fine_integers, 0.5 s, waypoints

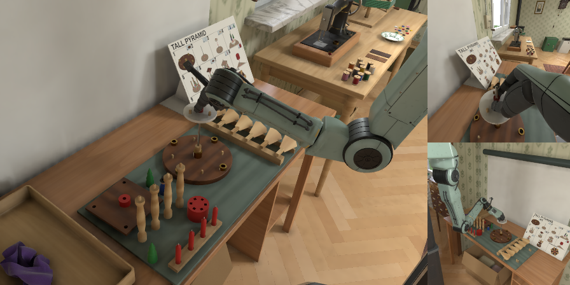R 621 81 226, 57 3 -82, 9 -100 2, 3, tips 20 41 148, 21 72 150, 8 54 76, -14 52 68. Base. Camera 30 777 821, 48 -62 -62, -75 -66 8
62071,8148,22591,-29904,-1465,-9333,331,1975,4086,14811,2129,7219,14965,832,5435,7581,-1359,5220,6750,0,0,0

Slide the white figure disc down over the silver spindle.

62052,8097,12769,-29870,-1479,-9330,0,2205,5379,14411,2322,5999,14560,827,5352,7638,-1358,5228,6753,11,0,-1
